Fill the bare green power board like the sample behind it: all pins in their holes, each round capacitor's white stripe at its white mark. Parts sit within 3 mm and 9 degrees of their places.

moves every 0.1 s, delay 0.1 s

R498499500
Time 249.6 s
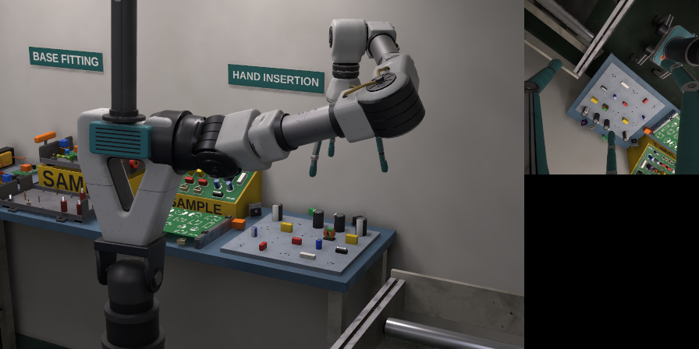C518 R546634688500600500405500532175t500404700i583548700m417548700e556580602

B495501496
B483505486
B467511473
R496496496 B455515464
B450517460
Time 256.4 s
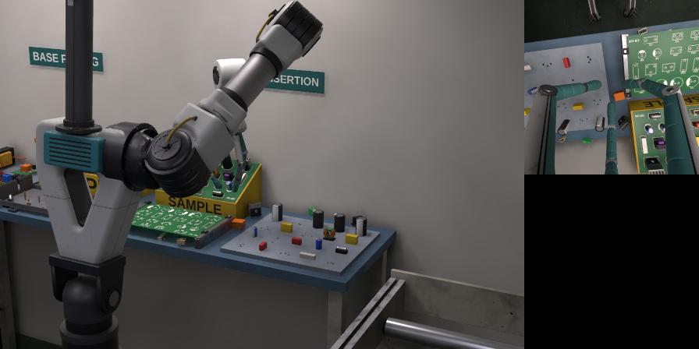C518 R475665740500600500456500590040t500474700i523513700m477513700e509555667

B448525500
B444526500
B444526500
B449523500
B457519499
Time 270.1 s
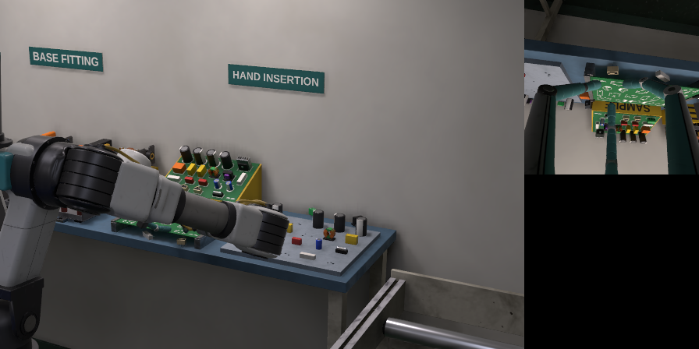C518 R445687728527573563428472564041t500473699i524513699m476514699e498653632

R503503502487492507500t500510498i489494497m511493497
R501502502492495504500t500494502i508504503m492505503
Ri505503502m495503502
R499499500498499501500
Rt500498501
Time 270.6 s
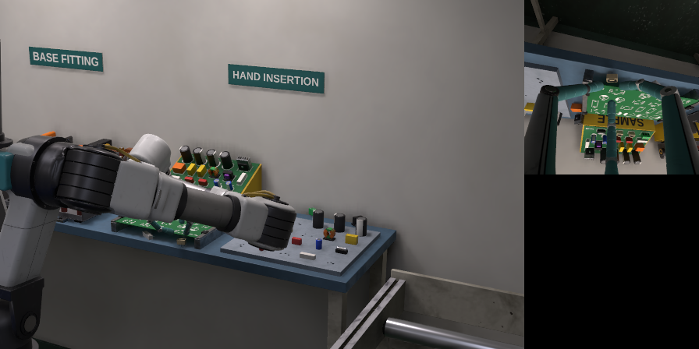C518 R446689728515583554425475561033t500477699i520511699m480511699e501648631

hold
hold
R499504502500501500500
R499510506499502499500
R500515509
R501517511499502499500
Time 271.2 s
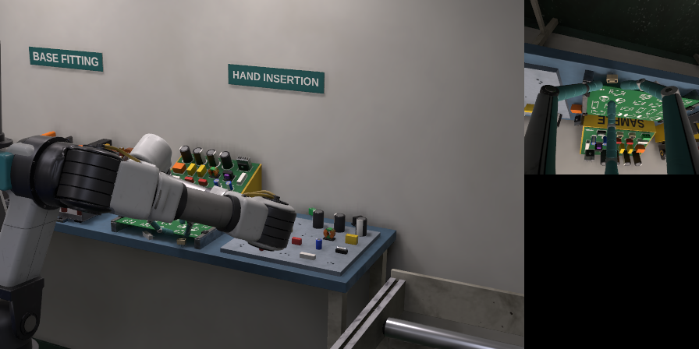C518 R446690729516583553425475562035t500476700i521512699m479512699e501649631

R502515510
R501512508t500501500
R500508505
R499505501t500503500i498499500m502499500
Rt500505499i495497499m506497499
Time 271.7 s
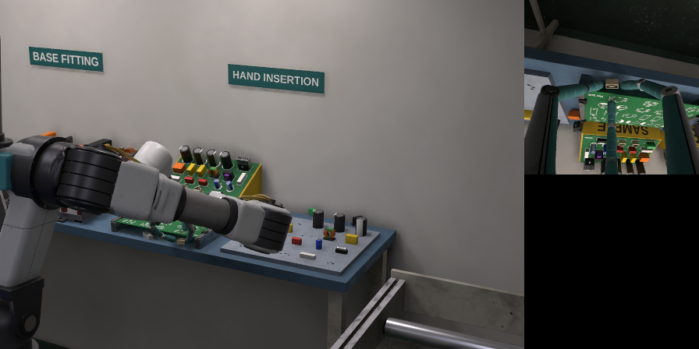C518 R447696732517584552426476563035t500476700i521512699m479512699e499651633

Rt500501500i499499500m501500500
Rm502499500
Rt500502500i499499500m501500500
Ri497498499m503498499
Rt500507498i491495497m510494497
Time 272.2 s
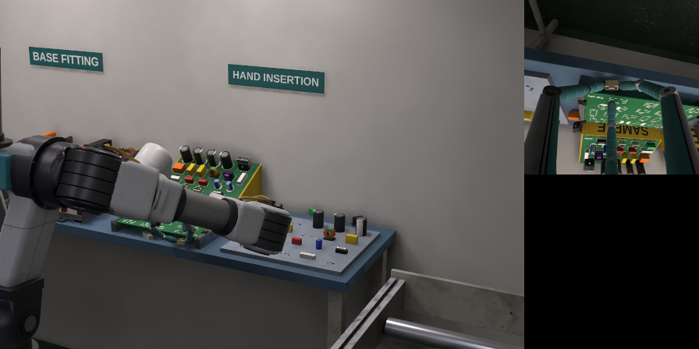C518 R447697732517584552426476563030t500480699i518510699m479512700e499651632

hold
hold
Ri496495499m507496498
R498501498t500504499i497494499
R495500493t500505499i496493499
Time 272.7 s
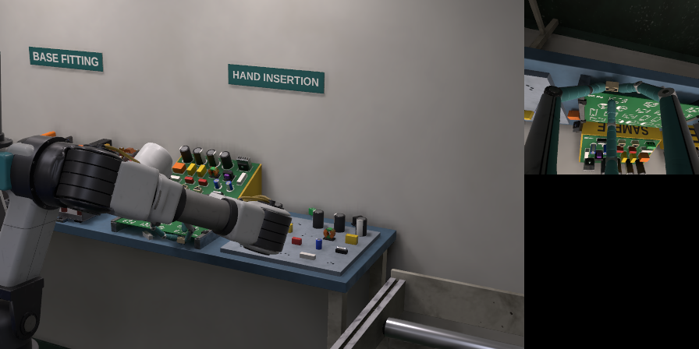C518 R447696732517584552426476563024t500483699i514510698m482510698e499651632

R492497487t500506498i494492497m508496498
R491493485
R492489486t500507498i492491496m508496498
R494489491t500508497i491489496m504498499
Rt500509498i492489497m505497499
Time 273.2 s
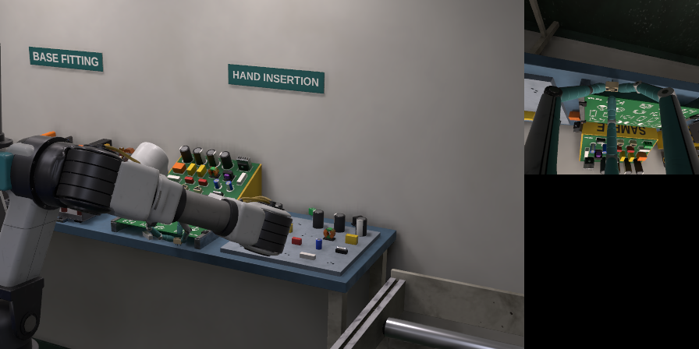C518 R445695728517584552426476563018t500483698i514510698m490506696e499651631

Rt500507499i494491498m502499500
hold
hold
Rt500507498
R499497499
R499488499e504492500
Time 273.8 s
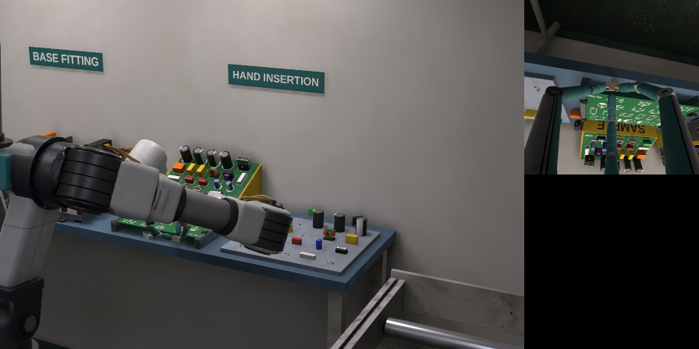C518 R445694728517584552426476563016t500483699i514510699m492505696e499651632

R499478499e505487503
R499471500
R499470500
R498478500
hold
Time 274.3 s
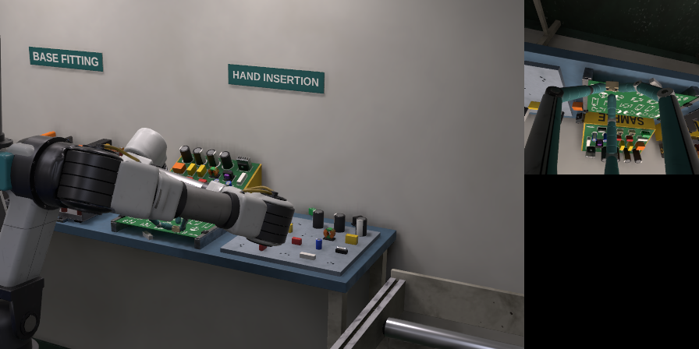C518 R445686728517584552426476563016t500483699i514510699m492505696e500647634

Ri494490497
hold
hold
B501500500
B510500500
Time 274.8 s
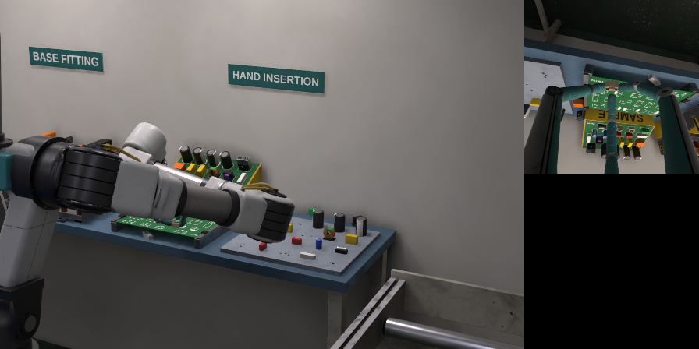C518 R445684728517584552426476563016t500483699i515510699m492505696e500645635

B525501500
B540501500
B549501500
R499499500 B551501500
B544501499
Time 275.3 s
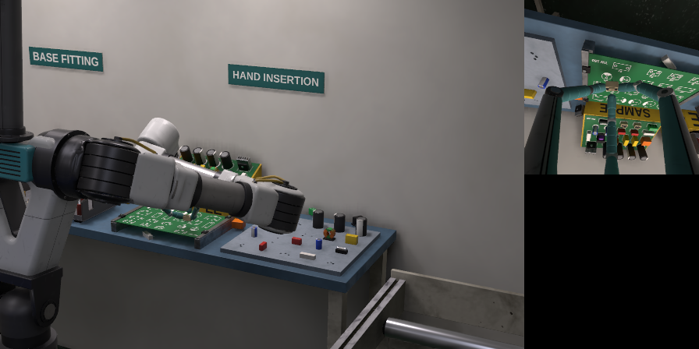C518 R452684743517584552426476563016t500483699i515510699m492505696e506646647

B529501500
hold
hold
hold
hold
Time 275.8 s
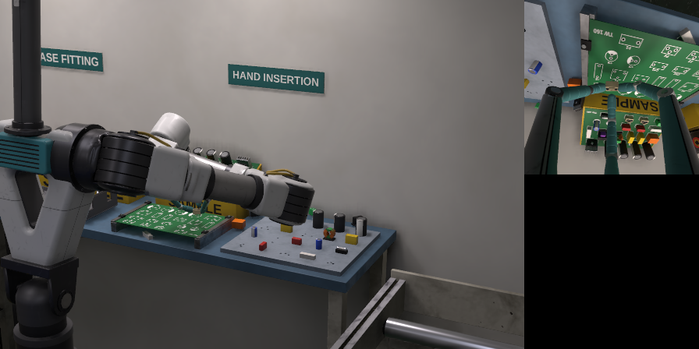C518 R456683751517584552426476563016t500483699i515510699m492505696e512645659

hold
hold
R497498499498491497500
R496497499495481494500
R494495498492468489500
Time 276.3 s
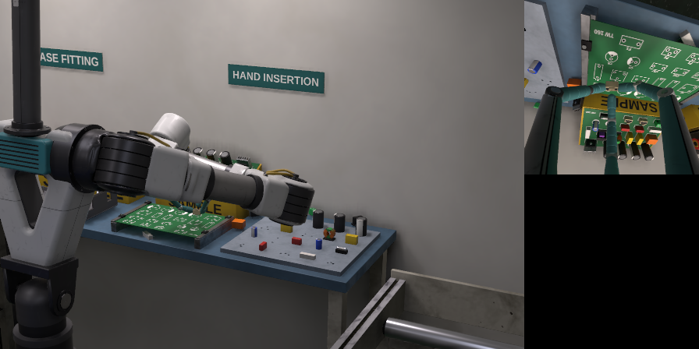C518 R456684752516584552424478560016t500483699i515510699m492505696e512645658

R491493497491458486500
R488493497490451485500
R486493497490448485500
R484494498490447486500
R482496498490447486500
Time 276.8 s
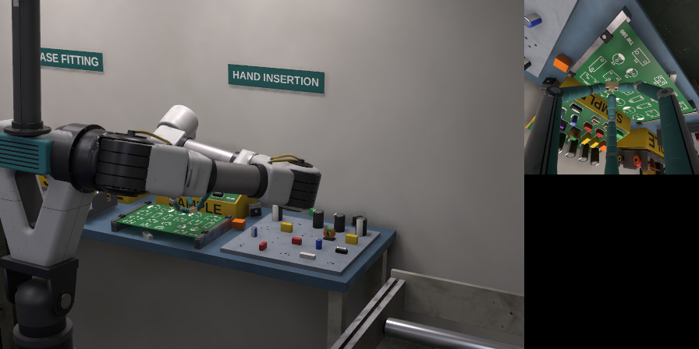C518 R452682750503589546400499510016t500483699i515510699m493505696e516637658

R481498498490447487500
R479499499490448489500
R478500499489449491500
R478500500488450492500
R479501500487451494500
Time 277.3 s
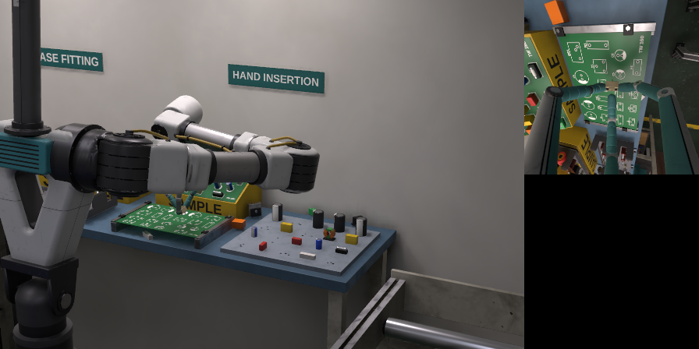C518 R444682749490595531418510443016t500483699i515510699m493505696e515628662

R480500500487452496500
R482500500486453499500
R483500500485454502500t500506498i493489496e478489530
R485500500485455504500
R486500500485457506500t500508497i491488495m502499499
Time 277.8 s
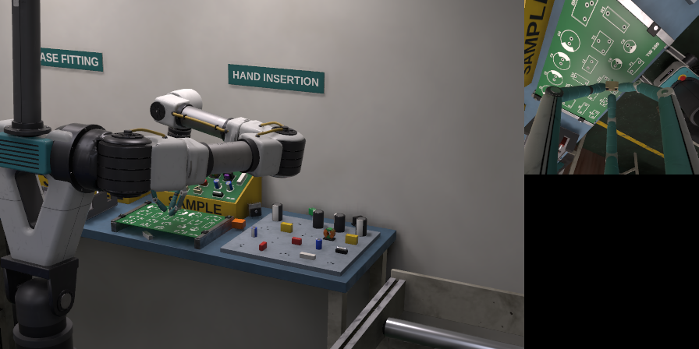C518 R436683747482598500474495404016t500482699i514509699m493505696e506621676

R488500500485458509500t500510497i489487495m504497498
R489500500485459512500t500512496i487486494m506496497
R491501500485460515500t500514496i485485493m507496497
R492503500486461517500t500515495i483483491m507496497
R493504500488463518500t500516495i483482491
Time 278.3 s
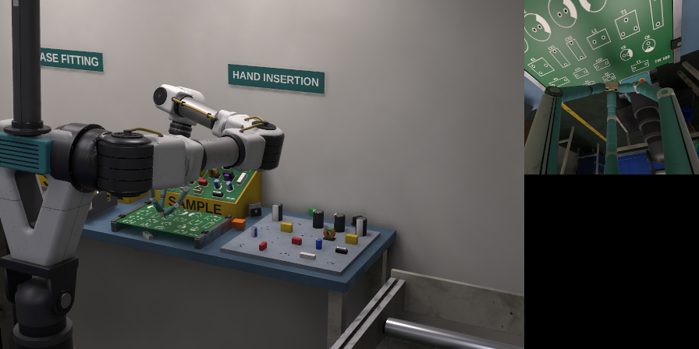C518 R432684745476593471524477406010t500483699i513510698m499501693e497622686

R494505501491467519500i483481491m503498499
R496509500494476515500e477510515
R498512500t500510497i490484494m495503502
R499510499
Rt500511497
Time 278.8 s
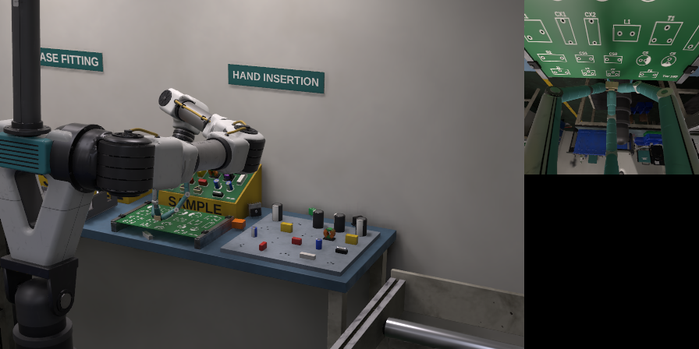C518 R431686745472583452560476423010t500483699i513509698m499501693e486627693

R499502499t500509498i493487496m497502502
Rt500507498i495490497m496502502
hold
hold
Rt500508497i492489496m501499499
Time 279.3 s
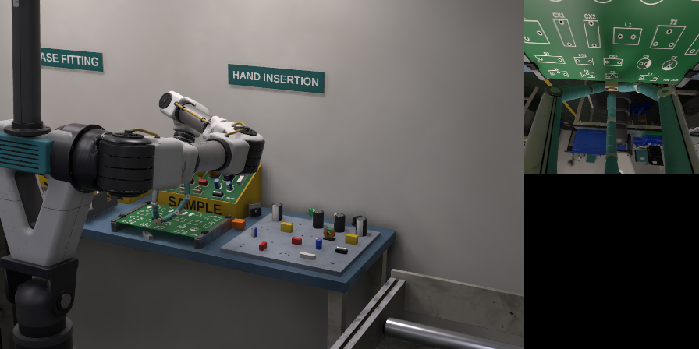C518 R431688744472583452561477424016t500483699i514509698m493504696e485628694

Rt500511496i488486494m505497497
Rm506497498
Rt500512497i486485494m505497499
hold
Ri487484494
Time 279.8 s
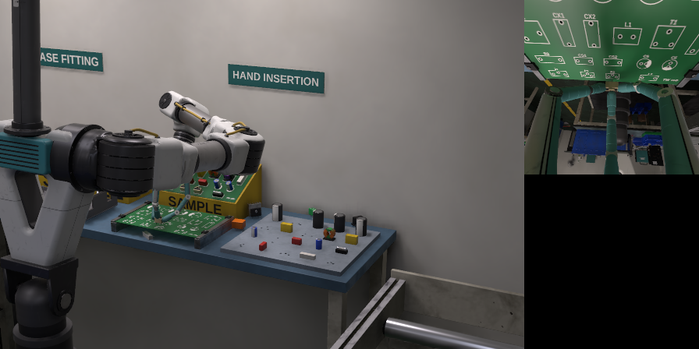C518 R431688744472583452560477424010t500483699i513509698m498501694e485628694

Rt500513497
hold
hold
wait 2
R498500500500499500500e496505501
R499502501500497500500e492513502
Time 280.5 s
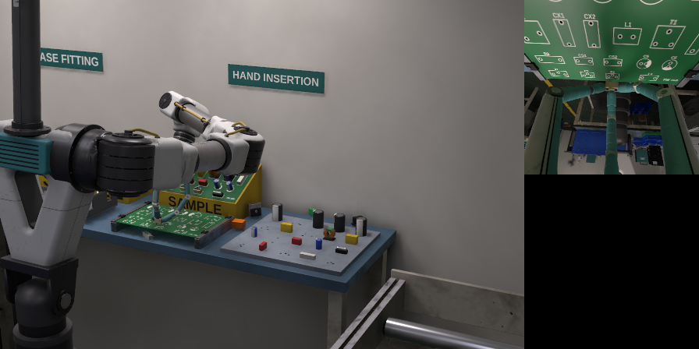C518 R431688744472583452560477424010t500483699i513509699m499501694e485628694

R499504501500496500500e489519502
R499505500e490518502
R499505500t500513495i489483493e493514501
R499505499e495511500
R499505499e495511500
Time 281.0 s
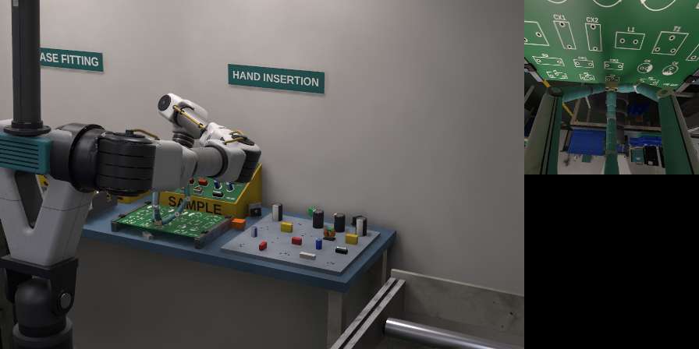C518 R431689745473583451563477426010t500484699i514509699m499500694e483633694

R499505499e495511499
R498506499t500513496i487481493m502500499e495512499
R498507499t500516495i483479491m506497497e496511499
R498508499t500519494i480476489m510495495e497510499
Rt500522492i477474486m513493493e498508499
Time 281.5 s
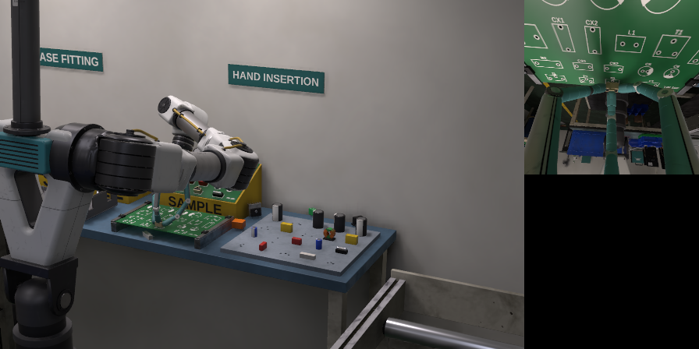C518 R431691745473583451563477426009t500484698i513510698m499501694e481637694

R499507499t500525491i474472484m516491491
R499499500t500527489i471470482m520489489
hold
Ri473469483
Rm520490489
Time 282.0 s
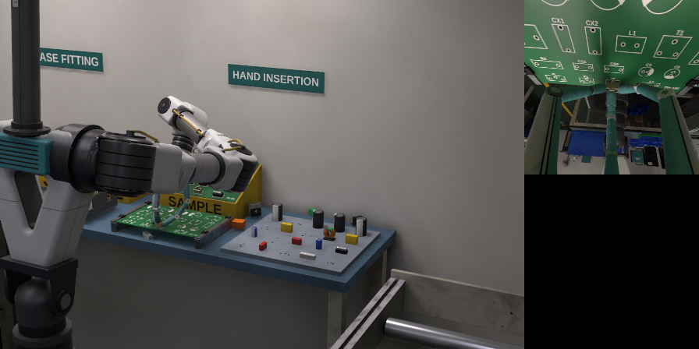C518 R431691745473583451563477426008t500485698i512510697m499500694e481638694

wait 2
R499500499t499523492i477471486m515493492
R499502499t499518494i483474489m509496495
R499504499t499519494
R499507499t499522492i479472487m513495493
R499509498t499525491i476470485m517493492
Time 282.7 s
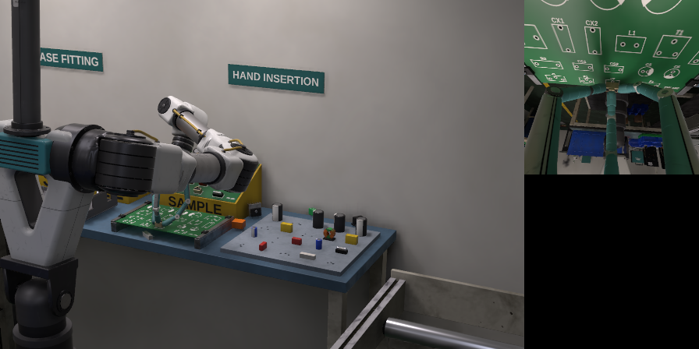C518 R431691745474583451563477426009t500484698i512510698m499500693e481638694

R498511498t499528489i473468482m520491489
R498513498500501499500t499528489
R499514498t499527490i474467483
R499514498t500528489i468477484m520489490
Re498511497
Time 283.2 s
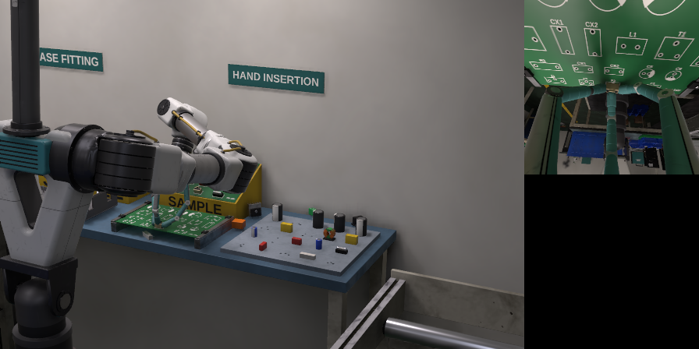C518 R431692745474584452563477426009t500485698i511511697m498501693e481639694

hold
R499500501500500500500e500500500
hold
hold
hold
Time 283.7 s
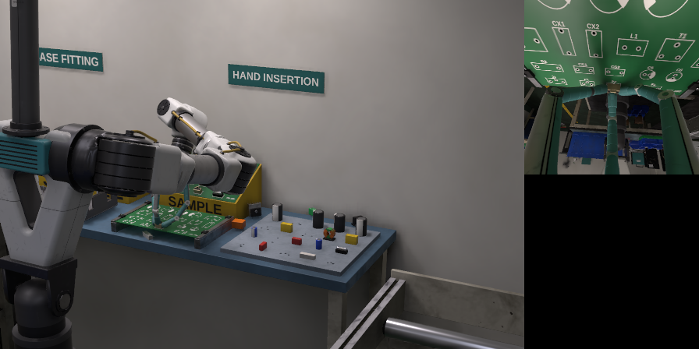C518 R430692745473584452563478426009t500487697i510514697m498503694e480639694

hold
hold
R499500499
R499499499t500519493i476480489m516490492e501496500
Rt500506498i492493497m505496498e501495500
Rt500499500i500501500m499500500
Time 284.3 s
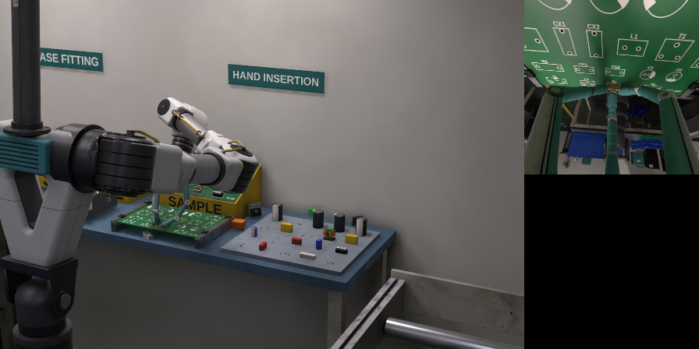C518 R430692745473584452563478426010t500487697i510514698m498503694e481639694

Rt500499500i501501500m499501500
Rt500499500i501501500m498501500
Rt500498500i502500500m497502501
Rt500494500i506501500m491505502
Rt500489501i509500501m482509504
R499499499t500492502i508499501m484508504
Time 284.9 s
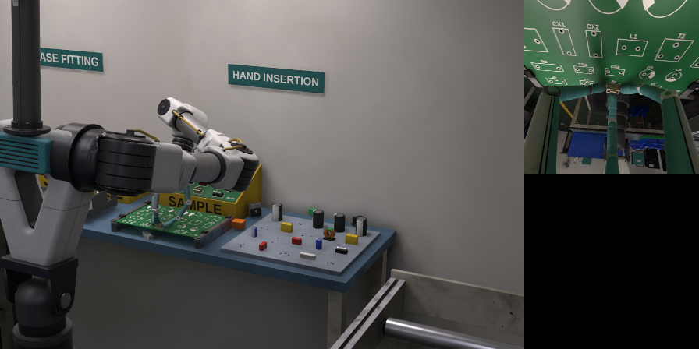C518 R431692745473584452563477426022t500481698i515516698m492506695e481637693

Ri506498501
Rt500497501i506497501
Rt500497501i506497501
R498500498t500496501i507497501m499500501e502495501
R498499498i508497502e503492501
R498498498t500496501i508498502e504489501
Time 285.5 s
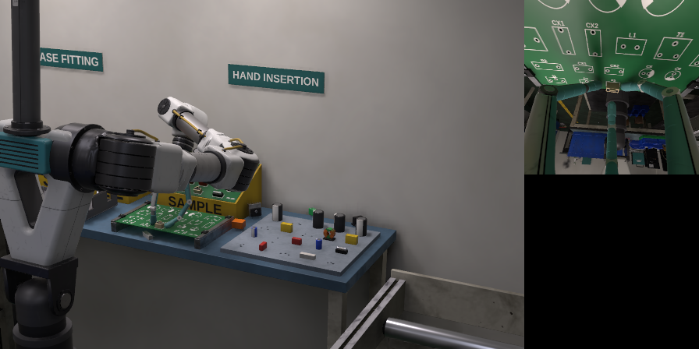C518 R431692745473584452563477426037t500475699i519514699m478513699e482637693

R498493499i508498502e503489502
R499488501t500499501i508499502e502485503
R500481503t500502500i507499501e501481504
R501477503i501501500e501481504
R500481502t500502499i496501499
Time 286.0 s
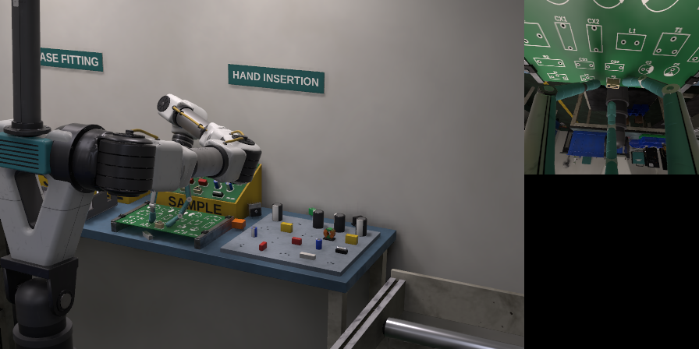C518 R431689745473584452563477426043t500472700i528511701m478513700e483632694

R500489501
Ri496501499
hold
hold
hold
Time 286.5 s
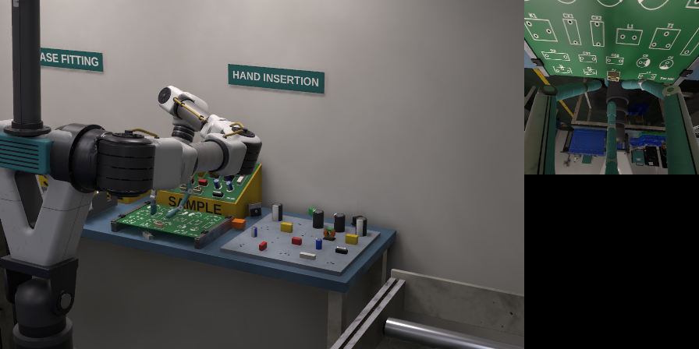C518 R431684746473584452563477426040t500474699i523513699m478513700e483628695

R495498497504498496500t500494500i505503500m495503500e504491499
R491497495509496492500t500491500i507504500m492505500e509482497
R486496491515493487500m493504500e512478496
R482495489519491483500t500497500e511471496
R479497487520489481500e507467498
R477498486521489480500e502468501
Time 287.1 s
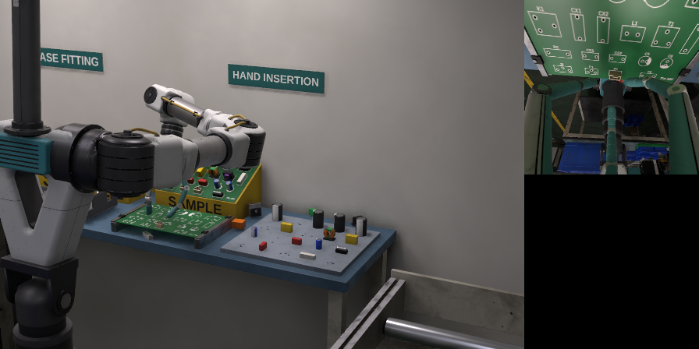C518 R429684745486591462565480427056t500465700i530517699m470517700e486622694

R477500486520489480500
R477502487520489479500
R477504489520489479500e481472512
R477506490520488478500e473467515
R477508491519488477500e466465517
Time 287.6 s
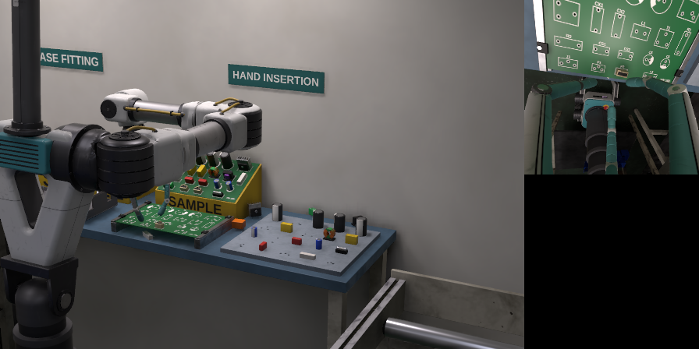C518 R423685742516598488570480431057t500465700i530517699m470517700e484612696

R479510491518488477500e456464519
R481511492517489476500e453471519
R483512493517489476500e443470519
R485512494516489476500e438472517
R488512494516488475500
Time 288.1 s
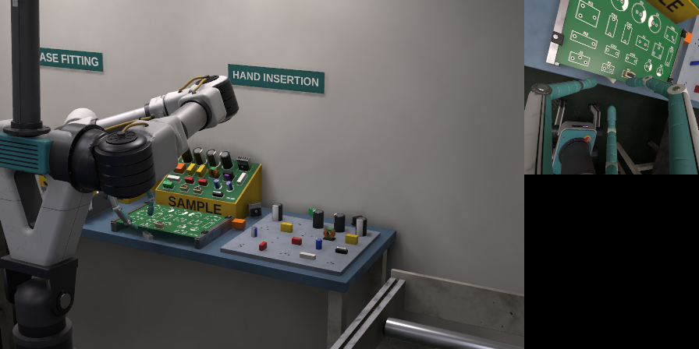C518 R417688741545588516573474437057t500465700i530517699m470517700e468598703

R490512495516488474500
R493513496515489474500
R495513498515489475500
R498513500514490476500
R501511501512492480500e459521505
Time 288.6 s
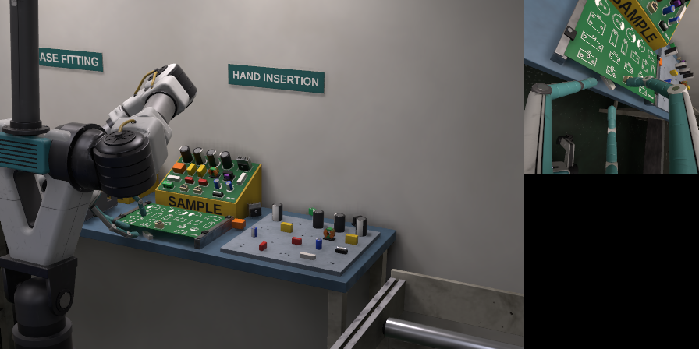C518 R415692741567562541571462441057t500465700i530517699m470517700e443595708

R502508502509494485500e477525504
R502504501505496491500e493521503
R501502500503498495500
hold
R500499499
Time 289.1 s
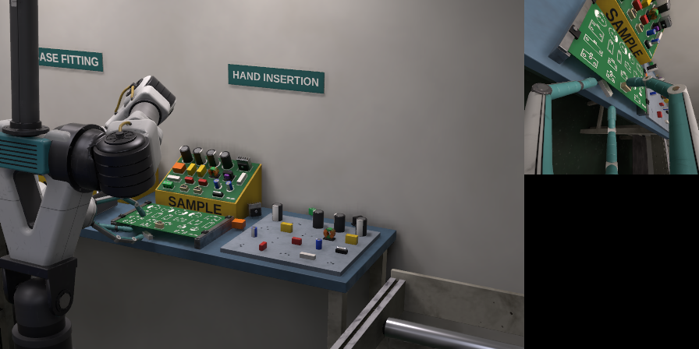C518 R416694742573543553568455442057t500465700i530517699m470517700e432603710

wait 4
R500499499
hold
hold
R504502502
R509505506499500501500
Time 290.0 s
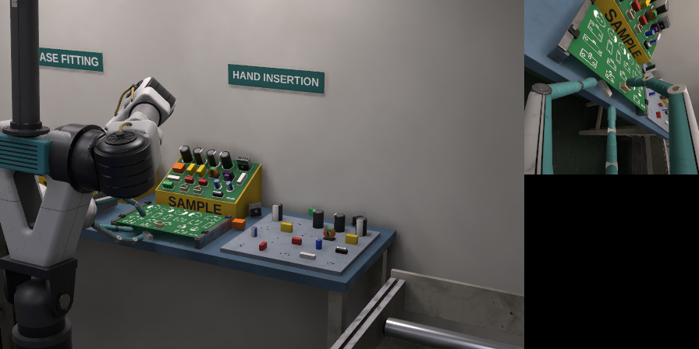C518 R417694742574542553568454442057t500465700i530517699m470517700e432603710

R514507510
R516508512
R515507511500499500500
R513506509t500501500i499499500m501499500
R508505505
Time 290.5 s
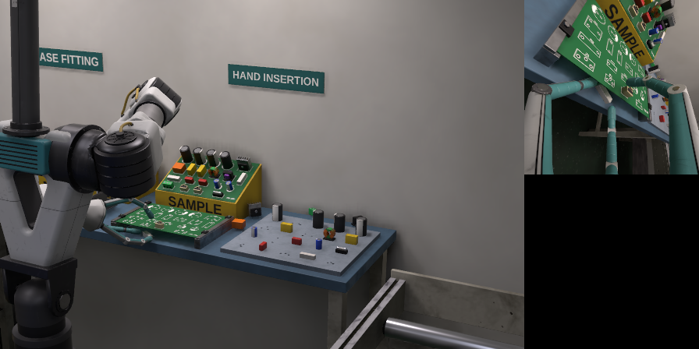C518 R422697746573543553568454443057t500465700i530517699m470517700e436603710

Rt500503500i498499500m502499500
R501502500t500505499i494496499m506496499
Rt500511497i485491496m515491496
R500501499t500514497i482490495m518489495
R499500499t500507499i493496499m508494498
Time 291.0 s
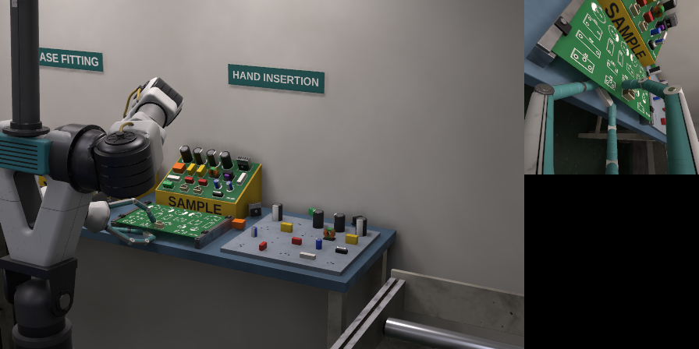C518 R424698747573543553568454443035t500472698i516509696m480516698e437603710

Rt500509499i497498500m507489498
Rt500507499i500500501m504487498
Rt500505499i502501500m501489498
Rt500502500i505503501m500491499
R498499497t500507498i498499499m508489497
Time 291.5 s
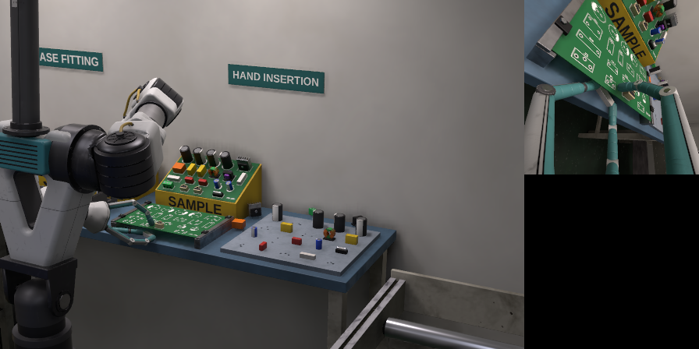C518 R424698747573543553568454443036t500473699i516509697m476515699e437604710

R496498492t500513496i489494496m517485494
R492497485t500515496i486492495m519484493
R488496477t500518495i488493496m521482492
R486495474i491496498m518479493
R487491476t500518496i494498499m515477493
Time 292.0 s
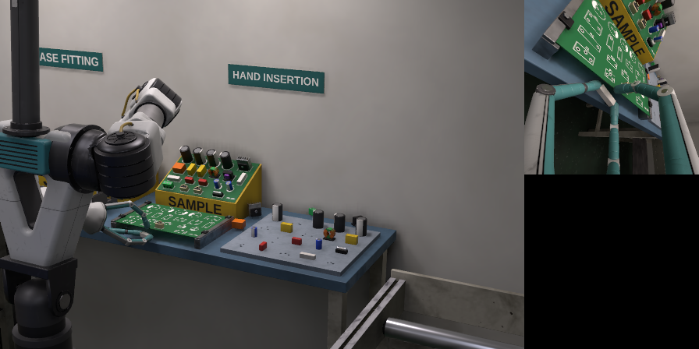C518 R421697743573543553568454443028t500474698i509504694m482517698e436604710

R491489483t500517496i496498499m513476493
R495491490t500511498i505502502m506481496
Rt500507499i511506504m501486498
Rt500508499
Rt500509498i506503502
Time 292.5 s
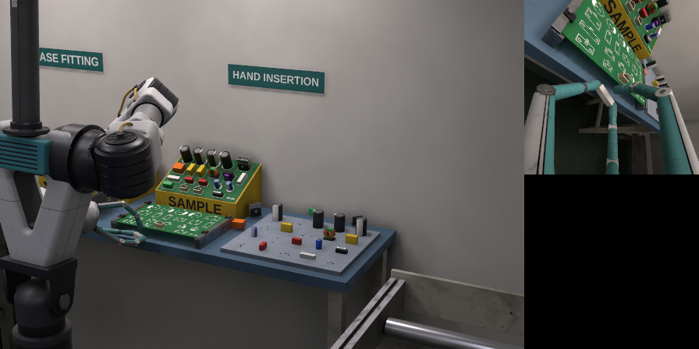C518 R419695738573543553568454443034t500473699i513507697m476514699e434603710

Rt500510498i500500499m509488497
Rt500511498i496498499m513487496
R501496499501503503500t500513496i493496497m516485494
R504491498504507510500t500515496i492496497m519483493
R509485497508513518500t500513497i497498499m515484495
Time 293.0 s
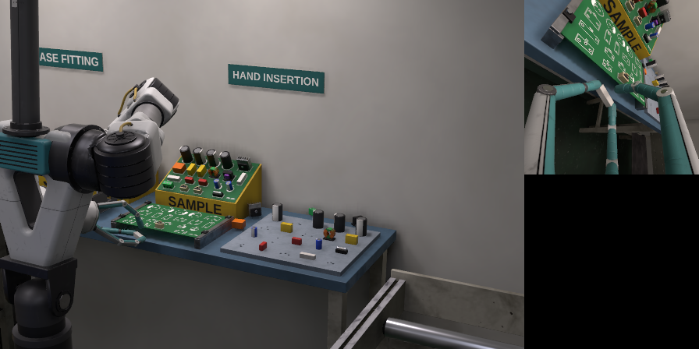C518 R419694737573544553568455442030t500474699i509505695m477515699e434603710

R514478496512519526500t500507499i507504503m507488498e545472492
R518472494514524530500m506487497e548457487
R521467493515528532500t500508498e549446481
R522465492515532531500e548443476
R523466494514535530500e553452473
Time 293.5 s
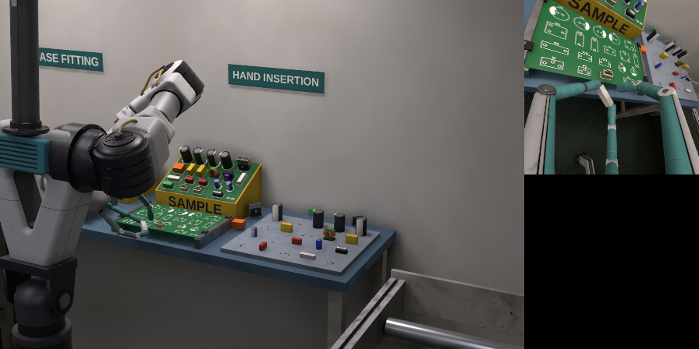C518 R425687735567561542559490420035t500473699i514508697m476514700e449593707

R524469495514538528500t500509498i497498499m512487496
R524473498514540526500t500511498i495497498m514485495
R525478500514542523500t500512497i493496497m517484494
R525483503514544519500t500511497i498499499m514485495
R524488505514546516500t500508498i505503502m508489497
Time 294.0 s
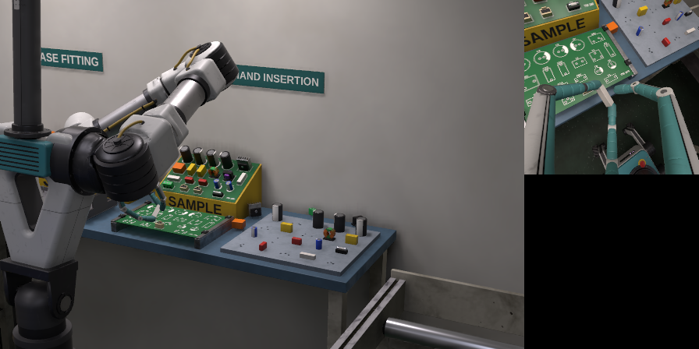C518 R434677732558578523509521403030t500473699i508505695m477515700e470580697

R524493508515548513500m507488497
R524497510516550511500
R524500511516551508500e518506492
R523503512517552506500t500509498i499499499m509487496e513507495
R522504513518552503500t500511497i496498498m512486495e508505497
